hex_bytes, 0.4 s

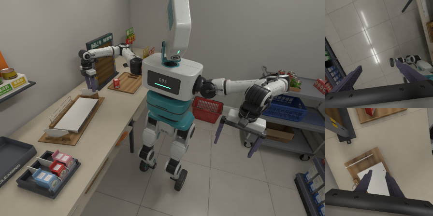R -484 701 1116, 0 100 0, 77 0 -63, 50. L 334 544 474, 0 100 0, -88 0 48, 128. Base. Camera 851, 4 60 80, 100 -7 0

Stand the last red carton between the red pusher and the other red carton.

8008008008008008009C08008008008008008000003A887A553
